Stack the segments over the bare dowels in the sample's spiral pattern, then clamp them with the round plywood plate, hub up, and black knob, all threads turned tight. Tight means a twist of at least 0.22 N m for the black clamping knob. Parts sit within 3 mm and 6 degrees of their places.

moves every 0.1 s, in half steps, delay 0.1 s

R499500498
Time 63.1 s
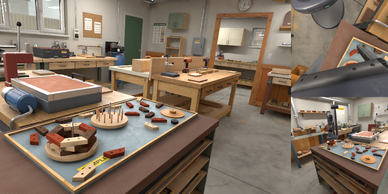C515 R366548399499600500494500600110e291466370

hold
Re503490500
Re507480502
R500502500e508474503
Re511470504
Re512464505
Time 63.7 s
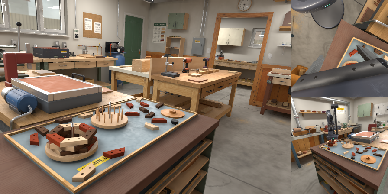C515 R366548399499600500494500600110e293461371

R500500497e512464505
Re512466505
R499498498e512470505
Re510474505
hold
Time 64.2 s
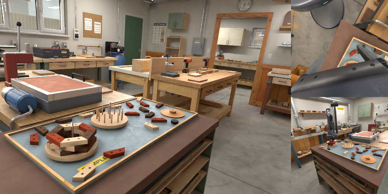C515 R366548399499600500494500600110e296452372

Re503492500
hold
hold
hold
hold
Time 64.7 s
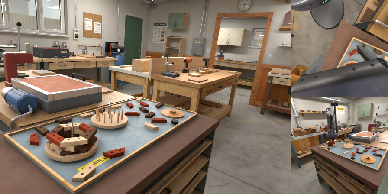C515 R366548399499600500494500600110e297451373

hold
B502497501
B504492504
B507487506
B510482508
B513478510
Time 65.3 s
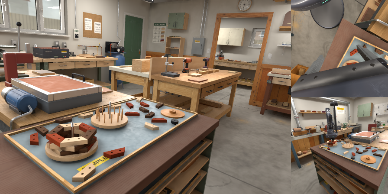C515 R369548395499600500492500600110e300451368

B516473513
B518469515
B520465517
B522462518
B525458520
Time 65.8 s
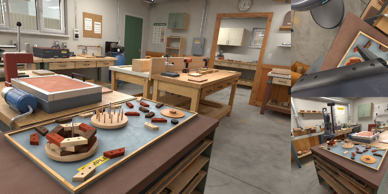C515 R379548384499600500487500599110e311451353

B528454522
B529451523
B531448525
B532445526
B534443527
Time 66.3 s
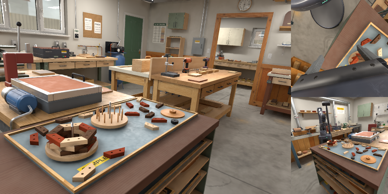C515 R395548368499600500478500597110e331451330

B535442528
B536440529
B537439529
B537438530
B538437530
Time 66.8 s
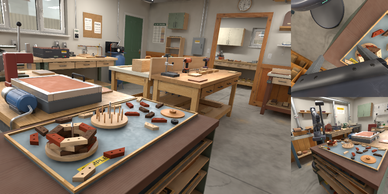C515 R418548350499600500467500594110e358451306

B538437530
B537438530
B537438530
B537438529
B536440528
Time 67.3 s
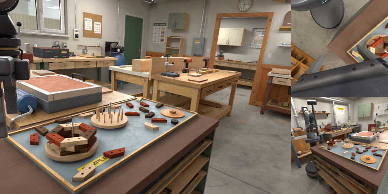C515 R443548334499600500456500590110e388451284

B535442528
B533445527
B532446526
B530448525
B528452523
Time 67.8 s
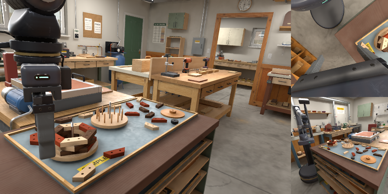C515 R466548323499600500447500585110e417451267

B527455521
B525458520
B522462518
B519466516
B517470514
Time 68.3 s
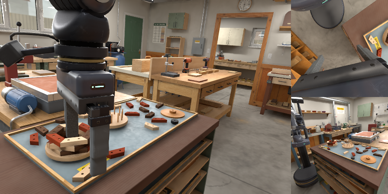C515 R484548316499600500441500581110e439451257

B515475512
B512480510
B509484508
B507488505
B504493503
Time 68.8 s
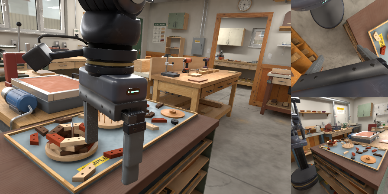C515 R492548314499600500438500579110e449451253

hold
B502497504
B505494510
B509489516
B513485522
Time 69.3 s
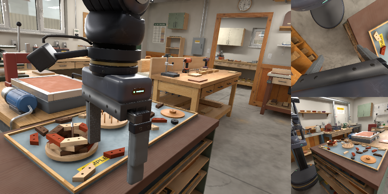C515 R493548315500600499436500577110e453451252

B516481528
B519477534
B522474539
B525471544
B529468550
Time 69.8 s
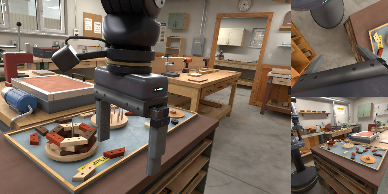C515 R499548320500600499425500566110e467451252

B532465555
B534462559
B537458564
B540456567
B542455571
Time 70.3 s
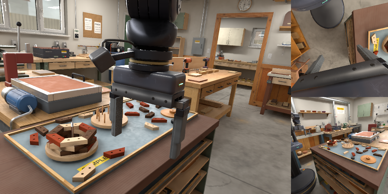C515 R506548329500600499413500549110e491451256

B544453575
B545451576
B546450578
B548449581
B549448582
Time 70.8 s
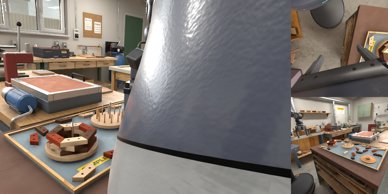C515 R512548344500600499402500521110e519451270

B550447584
B550446584
B550446585
B550447585
B549448583
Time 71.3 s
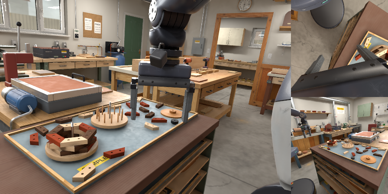C515 R514548363500600499401500485110e544451293

B548448581
B548449580
B546450578
B546451578
B543453573
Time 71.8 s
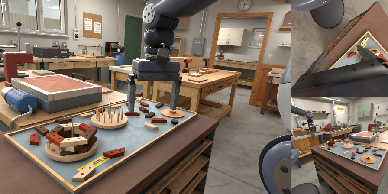C515 R510548377500600499409500459110e559451321

B540456569
B539457567
B536460562
B534462558
B531465554
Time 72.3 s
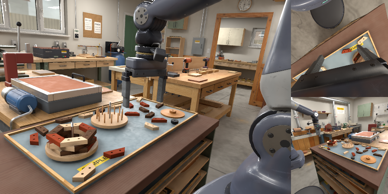C515 R503548388501600499422500438110e564451346

B528468549
B525472543
B521475538
B518479532
B515482527
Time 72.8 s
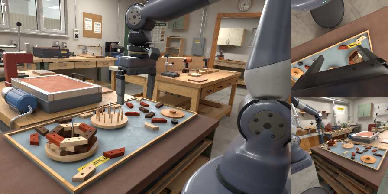C515 R497548395501600500433500425110e565451363

B512486521
B508490515
B505494509
hold
hold
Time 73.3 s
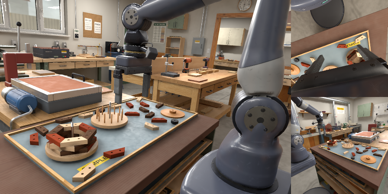C515 R495548396501600500436500423110e564451368

hold
hold
R491500492500512500460
R478504484500524500460
R472522480500530500460
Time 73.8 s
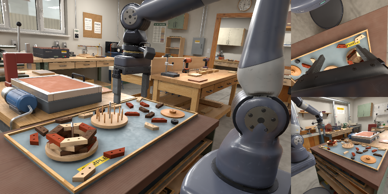C515 R492549394501600500428500431092e563451368

R469538480500534500460
R467546478500538500463
R469548477500538503500
R472548480500536503500
R472548480498536501500
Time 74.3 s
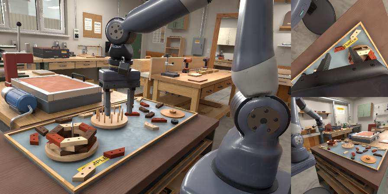C515 R484561389501600500410501457051e550454370

R472548480500538500500
R472548480500538500500
R473548478500538503500
R474548480500536503500
R474550480500536500500
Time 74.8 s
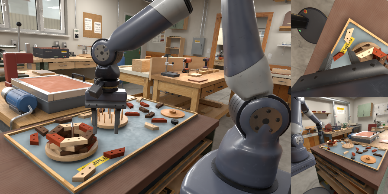C515 R475576383500600500400500494050e537458371

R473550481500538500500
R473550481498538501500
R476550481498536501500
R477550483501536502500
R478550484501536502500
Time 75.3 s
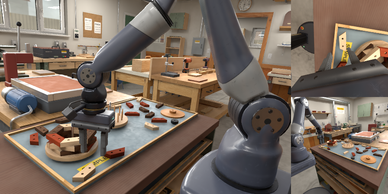C515 R468589378501600500404501526050e522466370

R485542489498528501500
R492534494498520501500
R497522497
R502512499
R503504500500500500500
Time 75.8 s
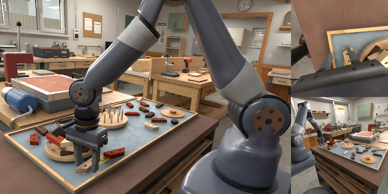C515 R465597376500600500409500541050e516471370

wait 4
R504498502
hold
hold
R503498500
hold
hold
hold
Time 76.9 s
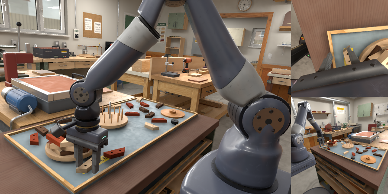C515 R466597376501600500409500541050e516471370

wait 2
R502474520500502500496
R501454537
R501472547
R500506543500502500500
R500522527
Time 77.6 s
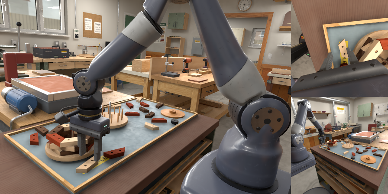C515 R466593385501600500410501543046e518469374

R501524510
R503520500
R502512499
R503504500
R503500500
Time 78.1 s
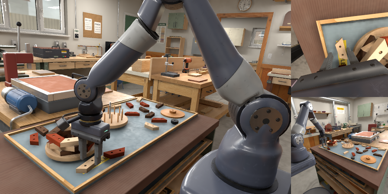C515 R466597386501600500410501543046e516472375

hold
hold
R496500498501500502497
R493504498501502502497
R496518498
R500528500
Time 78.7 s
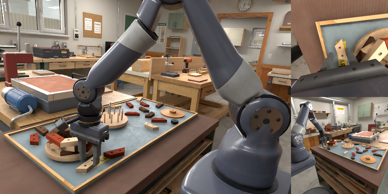C515 R464599385500600501410500544043e514473375

R501524502
R501510502
R504502502
hold
R503500500
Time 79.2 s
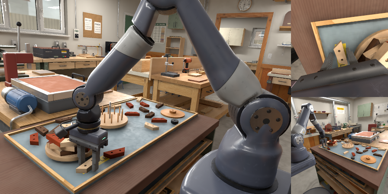C515 R464603385500600501410500544043e512475375

hold
hold
hold
R500498503500500500491
R495496504500500500460
R497498503498500501460
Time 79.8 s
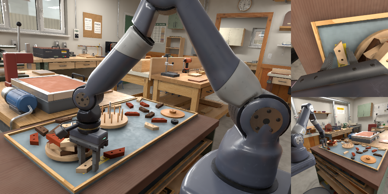C515 R464603386500600501410500544037e512475375

R501498502498500501467
hold
R501492502
R500464500
R501430502500502500500
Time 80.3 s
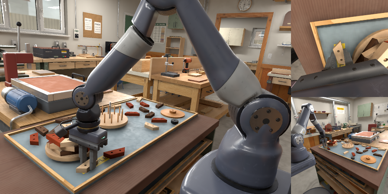C515 R464602386500600500410500544027e514474375

R504412507500510500500
R504412520500518500500
R504426544500526500500
R506444564500532500500
R506458577500536500500
